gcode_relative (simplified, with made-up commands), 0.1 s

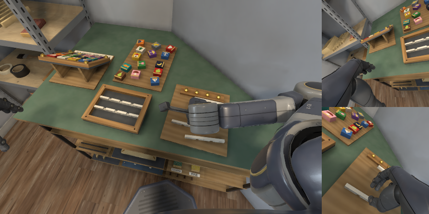R 353 -194 66, 1 1 -100, 87 -49 0, 19, tips 15 30 124, 23 63 126, 7 64 125, -10 40 66, -21 39 60. L 373 341 204, 0 0 -100, -100 0 0, 96, tips 15 12 123, 21 -106 124, 4 -106 125, -13 -107 122, -28 -104 102. Base. Head -13 57. Camera 100 -16 581, 53 -13 -84, -23 -97 0

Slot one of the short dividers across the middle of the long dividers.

T1 G91 G1 X-1.4 Y-0.5 Z-9.1
